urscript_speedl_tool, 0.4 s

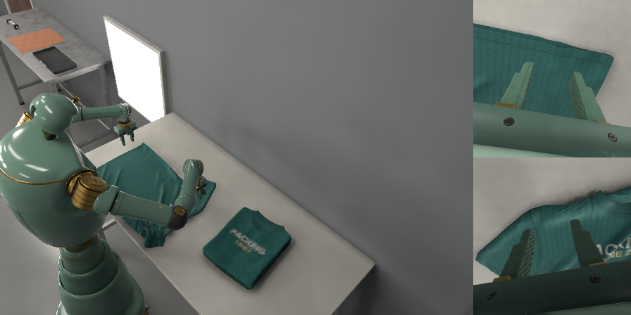R -125 1365 1164, 1 100 0, -72 1 -70, 44. L -534 1404 1605, -1 100 1, 71 0 70, 45. Base. Camera 1496, 4 68 73, 100 -5 0

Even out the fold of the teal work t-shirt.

speedl(in_tool([0.000, 0.000, 0.000, 0.00, 0.00, 0.00]), a=5) # right
rq_move(152) # right
speedl(in_tool([-0.020, -0.010, 0.079, -0.02, -0.01, 0.02]), a=5) # left
rq_move(150) # left
set_base([0.000, 0.000, 0.000])
